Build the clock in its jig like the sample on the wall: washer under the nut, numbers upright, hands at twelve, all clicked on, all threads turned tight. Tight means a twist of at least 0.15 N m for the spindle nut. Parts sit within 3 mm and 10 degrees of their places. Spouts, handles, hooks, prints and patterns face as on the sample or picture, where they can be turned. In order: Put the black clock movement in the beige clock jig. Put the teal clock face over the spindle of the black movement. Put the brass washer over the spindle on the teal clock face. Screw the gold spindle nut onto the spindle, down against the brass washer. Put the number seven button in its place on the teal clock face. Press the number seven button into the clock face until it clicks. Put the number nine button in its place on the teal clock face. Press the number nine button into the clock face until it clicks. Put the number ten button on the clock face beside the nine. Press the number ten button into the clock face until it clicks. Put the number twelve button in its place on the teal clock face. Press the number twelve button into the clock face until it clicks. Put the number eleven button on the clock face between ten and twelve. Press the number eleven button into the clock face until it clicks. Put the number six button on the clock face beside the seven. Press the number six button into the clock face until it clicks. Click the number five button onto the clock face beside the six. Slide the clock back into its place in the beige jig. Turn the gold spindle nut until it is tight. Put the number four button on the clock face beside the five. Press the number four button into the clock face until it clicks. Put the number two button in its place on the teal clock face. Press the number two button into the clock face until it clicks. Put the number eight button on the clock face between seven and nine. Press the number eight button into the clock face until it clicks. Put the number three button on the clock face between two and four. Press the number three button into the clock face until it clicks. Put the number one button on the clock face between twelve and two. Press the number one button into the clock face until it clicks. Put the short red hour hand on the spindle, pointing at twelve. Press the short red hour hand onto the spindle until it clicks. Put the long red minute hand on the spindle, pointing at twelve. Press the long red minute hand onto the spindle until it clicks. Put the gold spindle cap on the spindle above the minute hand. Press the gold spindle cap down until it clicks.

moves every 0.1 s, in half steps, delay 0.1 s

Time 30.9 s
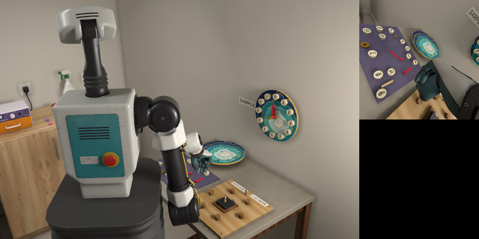C524 R516703574499600500542500591000t521545581i520545619m504548620r487556622l478538562e499677476

hold
R499498502498496499500
R503498505498490499500
R505498506498488501500
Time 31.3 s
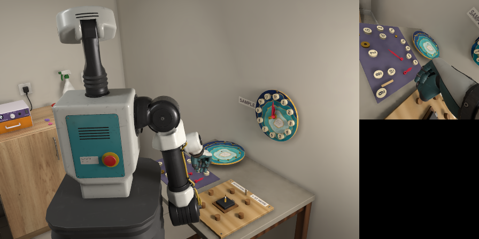C524 R516703575499600499540501592000t521545581i520545619m504548620r487556622l478538562e500677476

R504498507498486501500
R507500512494474500500
R511502518489460501500
R518504524485442500500
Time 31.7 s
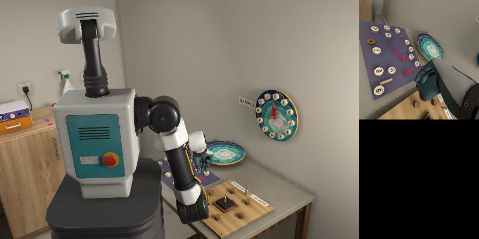C524 R518704577499600495523505597000t521545581i520545619m504548620r487556622l478538562e510675478

R522504530484430499500
R525504535482422497500
R523504534481418494500
R521504534482418490500
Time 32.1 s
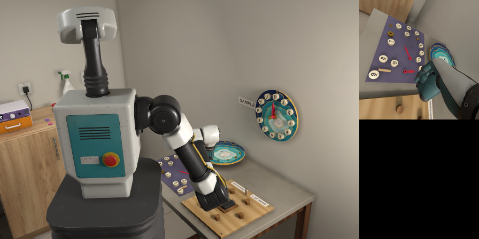C524 R524706582507598483472518594000t521545581i520545619m504548620r487556622l478538562e524669491

R521504534485418487500
R522504532488416486500
R522506530488416484500
R523506528491416483500
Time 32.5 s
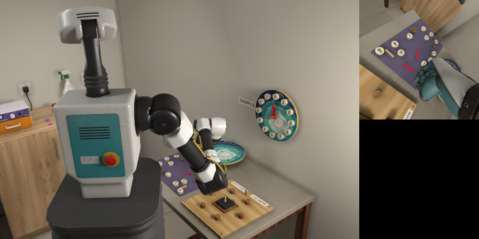C524 R529707589527595483429531563000t521545581i520545619m504548620r487556622l478538562e522666508

R523506528494416479500
R523506526498416479500
R523506526500416479500
R526506525503416478500
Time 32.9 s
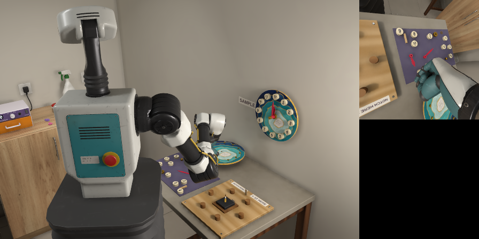C524 R535709595545589501411544513000t521545581i520545619m504548620r487556622l478538562e516664520

R525506522506418479500
R527506523510416480500
R528506523512418483500
R529506521513422485500
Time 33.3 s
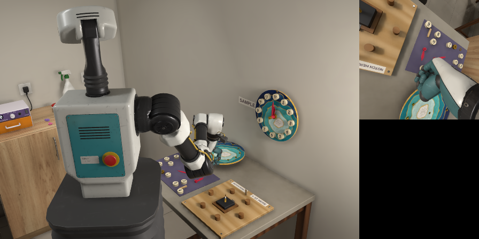C524 R541711601547582533424556467000t521545581i520545619m504548620r487556622l478538562e513663522

R528508519512430487500
R519520512509448490500
R510526507506468494500
R504520501
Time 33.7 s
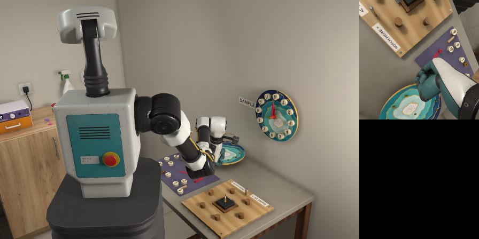C524 R545715605536577553444563446000t521545581i520545619m504548620r487556622l478538562e514663521

hold
R496498499502500501500
hold
R499496498
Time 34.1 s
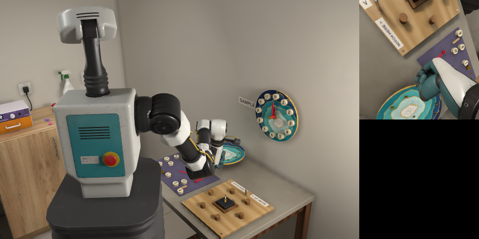C524 R545716606535576555445564446000t521545581i520545619m504548620r487556622l478538562e514664521

hold
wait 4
R499494498
hold
hold
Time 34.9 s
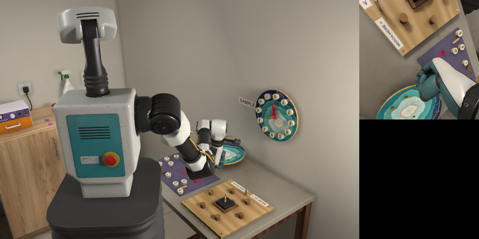C524 R545716605535576555445564446000t521545581i520545619m504548620r487556622l478538562e515664521

hold
R497510495
R498524493
R498534493
R497532497
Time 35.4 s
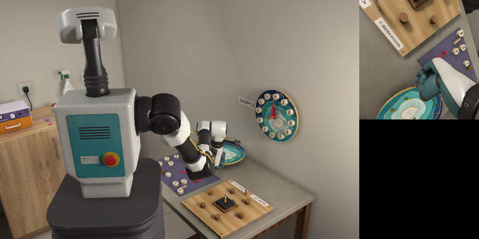C524 R545719605535576555445564446000t521545581i520545619m504548620r487556622l478538562e514664520

R496522499
R497512503
R499504510
R501500517
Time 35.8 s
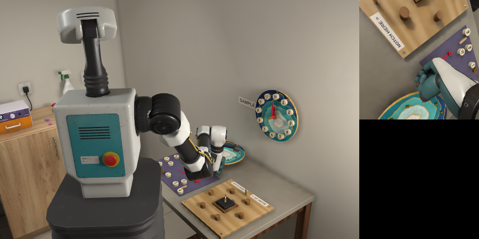C524 R545724605535576555445564446000t521545581i520545619m504548620r487556622l478538562e513664522

R503496524
R503494532
R503496537
R503496537
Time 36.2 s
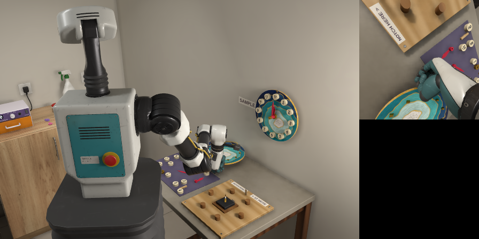C524 R546724611535576555445564446000t521545581i520545619m504548620r487556622l478538562e511660529

R502496534
R502496528
R500496519
R500494513500500500500
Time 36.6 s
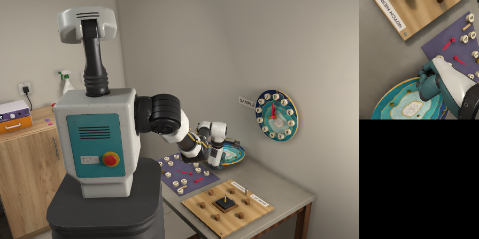C524 R546724617534576555445564446000t521545581i520545619m504548620r487556622l478538562e510654537

hold
hold
hold
hold
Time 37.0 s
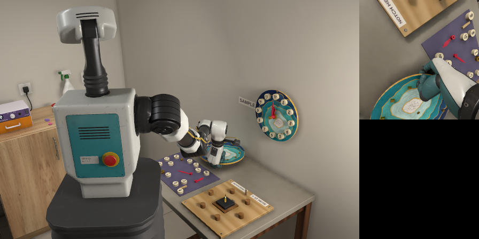C524 R547724619534576555445563446000t521545581i520545619m504548620r487556622l478538562e509652539

Ri500494494m501492491r502489493
Ri500492493m501486487r502483490
Ri499492493m501487487
Ri499492491m500486484r501493497
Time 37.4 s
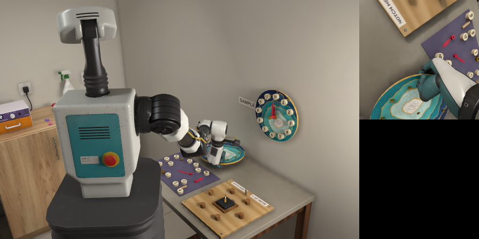C524 R547724619534577555445563445000t521544581i520539614m505541614r487546615l477537560e509652539

Ri499491491m500485483r502496498l501502502
R502494501i499491490m500485482r502497499
Ri499490489
Ri499489488
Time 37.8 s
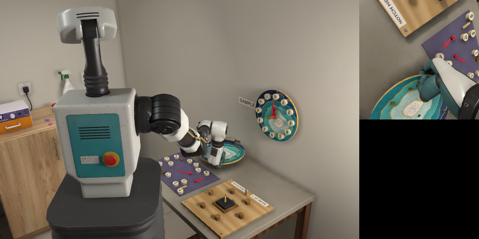C524 R547725619534577554445563445000t521544580i520537611m505539612r489546616l478538561e509651540

Ri499489487
Rt501501502i499488486
hold
hold
R500478500
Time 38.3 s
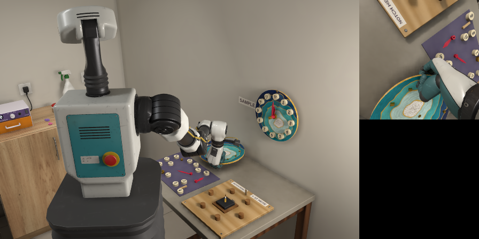C524 R547725619534577554445563445000t521544580i520537610m505539611r489546616l478538561e509651540

R500464500
R500454500
R500456500
R500470500
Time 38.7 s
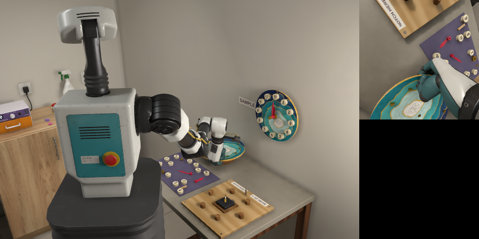C524 R547718619534577554445563444000t521543580i520537610m505539612r489546616l478538561e510653538

R500484500
hold
hold
hold
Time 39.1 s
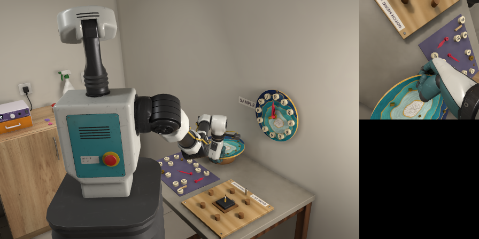C524 R547717619534577554445563445000t521543580i520537610m505539611r489546616l478538561e510653538

R499478498501500502500
R497462495500502506500
R494450477500506508500
R489452455501510509500
R480466423500516506500
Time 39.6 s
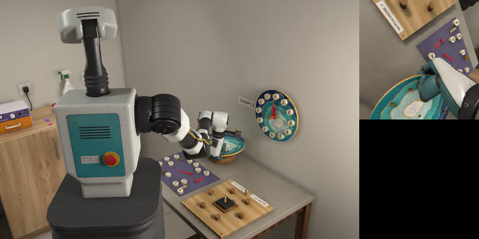C524 R546711616532579552441559445000t522543580i520537610m505539611r489546616l478538561e514656533

R474476400501520502500
R470486386502522501500
R469490384502522501500
R469492384502524501500
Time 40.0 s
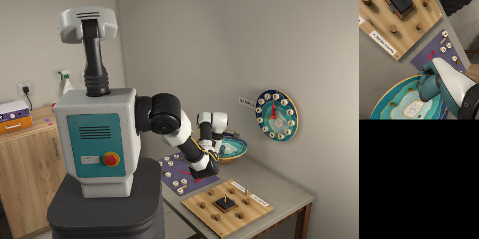C524 R542707597537580547433558453000t522543580i520537610m505539611r489546616l478538561e520666511

R470492384502524501500
R470492384502524501500
R471492382502524499500
R469492384502524499500
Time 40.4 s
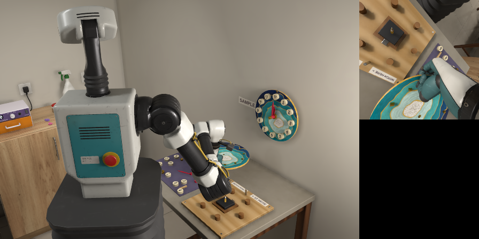C524 R537706574544580540426558465000t522543580i520537610m505539611r489546616l478538561e529666487

R469492384502524501500
R470494386502524501500
R472496385500524500500
R472500387500524500500
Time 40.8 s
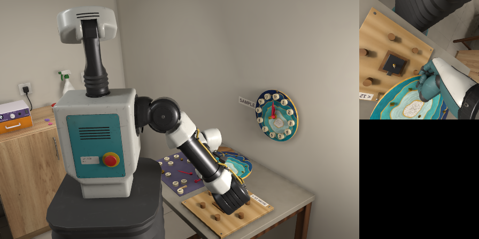C524 R531706551550580533421558478000t522543580i520537610m505539611r489546616l478538561e540656464

R471504391502524499500
R473510402502520499500
R475518417501518498500
R481524444501512498500
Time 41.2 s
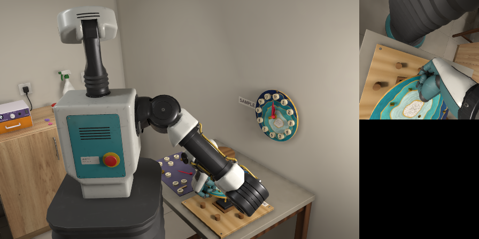C524 R526707529554580525419557490000t522543580i520537610m505539611r489546616l478538561e543645447

R488528469501508498500
R495518488
hold
R497498503
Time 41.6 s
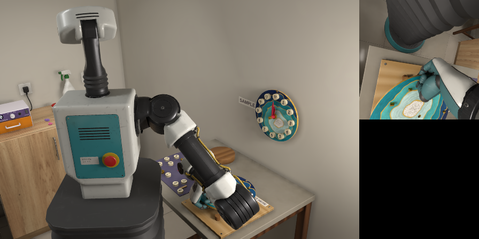C524 R525712522555581522418557494000t522543580i520537610m505539611r489546616l478538561e535648442

R497498503503500497500
R498496501
hold
hold
